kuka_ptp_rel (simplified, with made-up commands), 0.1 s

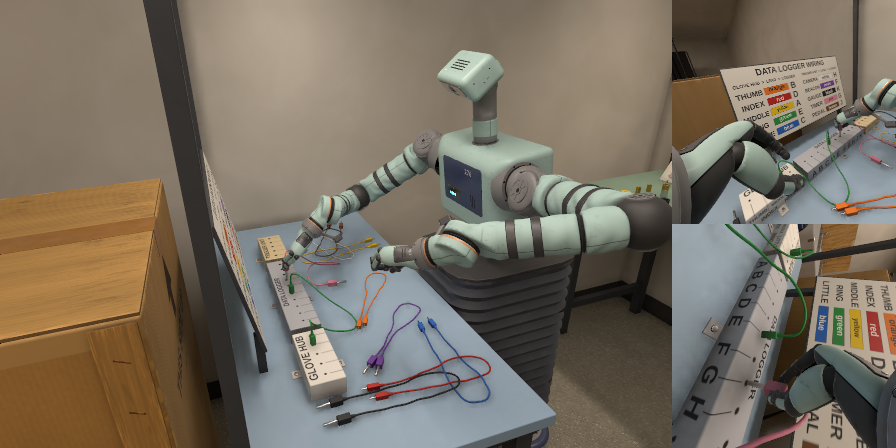R joints 50 34 -41 102 41 -82 17, 592 -116 917, 51 -39 -76, 61 79 0, 2, tips 14 29 104, 13 49 105, 6 37 54. L joints 30 102 -29 124 134 -24 14, 438 243 1058, 1 -64 -77, -95 25 -21, 14, tips 13 -20 104, 13 -58 105, 5 -36 62. Torso joints 248. Base. Camera 768 1020 1535, -26 -88 -40, -95 30 -5

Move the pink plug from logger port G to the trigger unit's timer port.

R: PTP_REL {A1 0.26, A2 0.07, A3 0.22, A4 0.21, A5 0.49, A6 -0.51, A7 0.06}
R: GRIP(0.0)
L: PTP_REL {A1 -0.14, A2 0.11, A3 0.11, A4 0.05, A5 0.17, A6 0.08, A7 -0.18}
L: GRIP(14.4)
